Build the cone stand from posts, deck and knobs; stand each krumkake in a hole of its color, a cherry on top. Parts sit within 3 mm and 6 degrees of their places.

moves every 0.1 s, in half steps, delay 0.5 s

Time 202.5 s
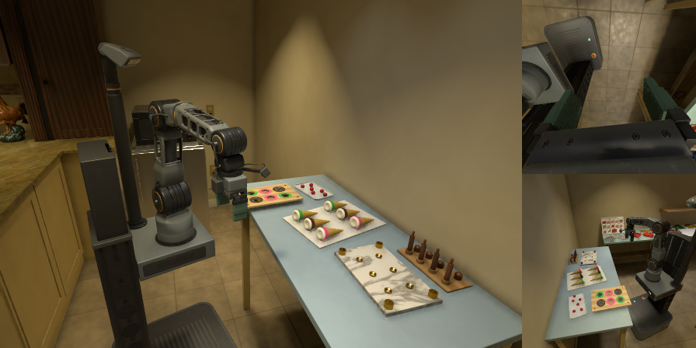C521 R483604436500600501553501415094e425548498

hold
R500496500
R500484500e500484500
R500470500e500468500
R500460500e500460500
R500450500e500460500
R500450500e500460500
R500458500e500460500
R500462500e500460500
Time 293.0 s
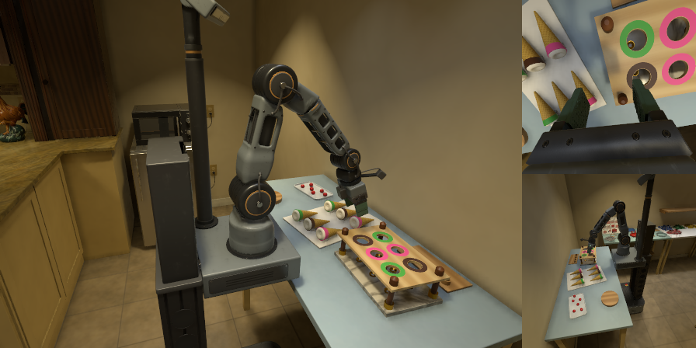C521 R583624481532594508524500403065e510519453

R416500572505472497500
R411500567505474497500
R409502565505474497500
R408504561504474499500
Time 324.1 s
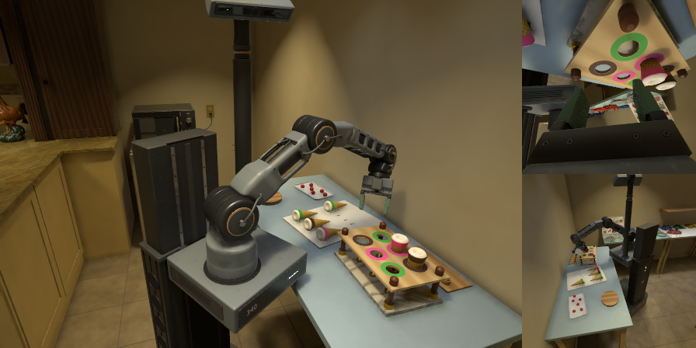C521 R596625476479587455590500457066e539552456

R469518582525518480500
R469518582525520480500
R471520581524520477500
R473522581524518477500
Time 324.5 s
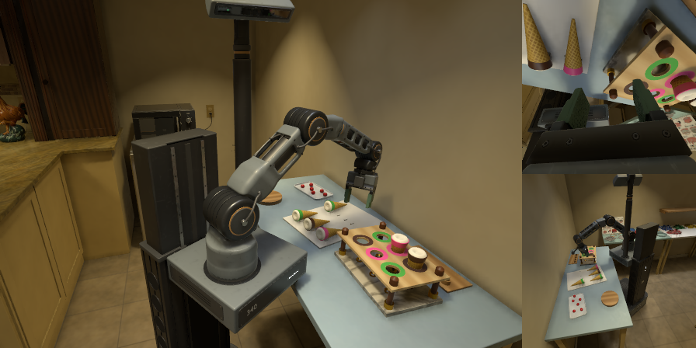C521 R588628494485596478583500444066e533547458

R473524583524518475500
R475528581522518475500
R477530581520518475500
R484538580518518474500
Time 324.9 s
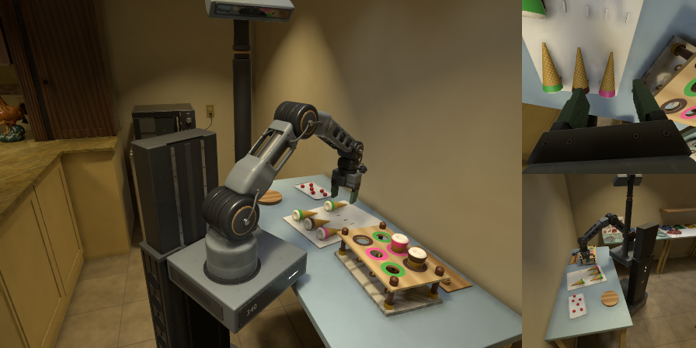C521 R581632513498600498573500432066e526544461

R488544577516516476500
R497544558513512484500
R505538533507506491500
R506522513503502494500
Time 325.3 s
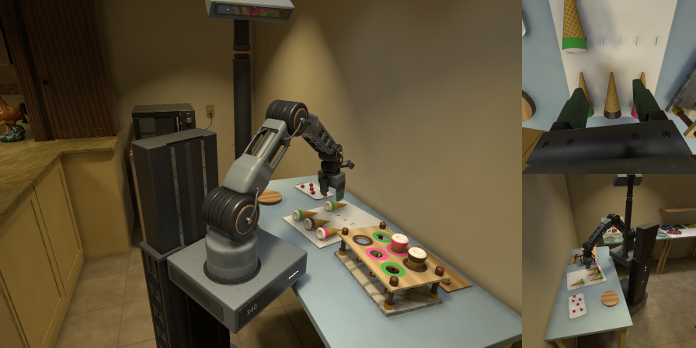C521 R575637531518597514562500422066e521544467

hold
R500500500
hold
hold
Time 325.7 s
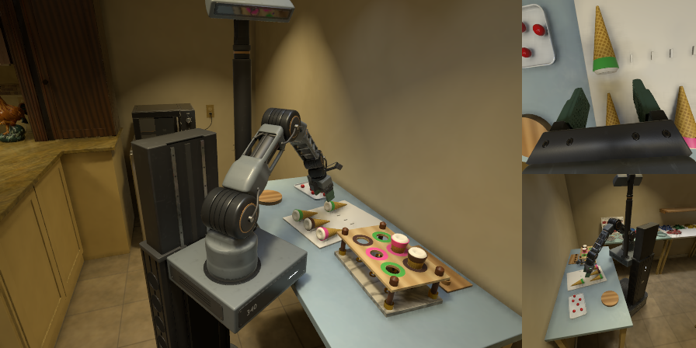C521 R572646547535591522552500415066e518552476

hold
R512518502
R521538505
R527550510
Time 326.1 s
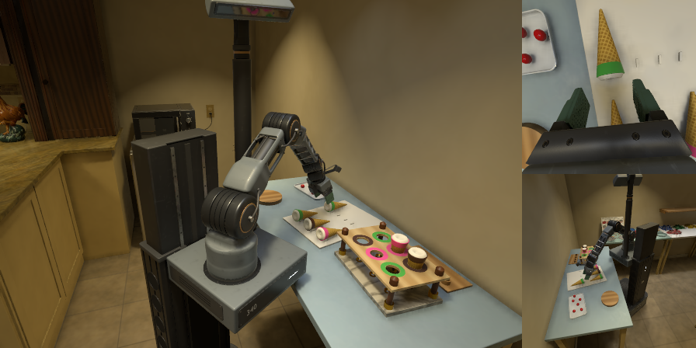C521 R573649549538590523552500414066e518555478

R526552512498500500495
R521542511
R513530508
R506514503
hold
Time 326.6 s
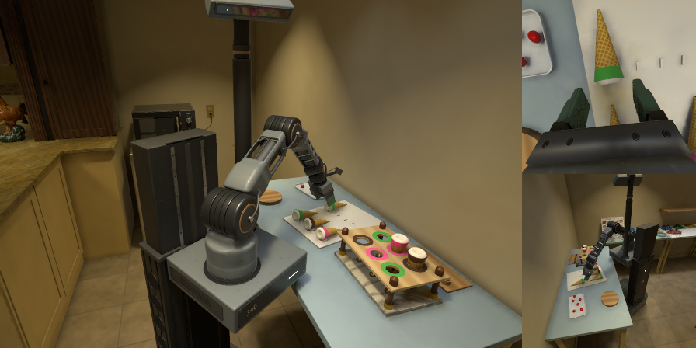C521 R575653549537590523552500414066e520558479

hold
R500500500500500500495
hold
R500500500500500500495
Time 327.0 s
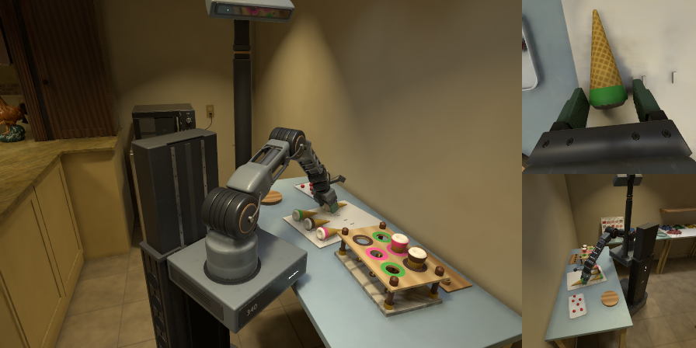C521 R580663552537590522552499414066e524568483

hold
R498498500502500500495
hold
R500500500500500500495
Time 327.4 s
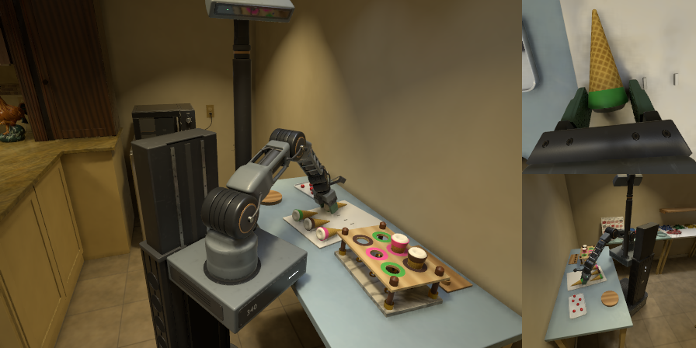C521 R580663552538590522552499414056e524569483

hold
hold
R500498498500500500505
hold
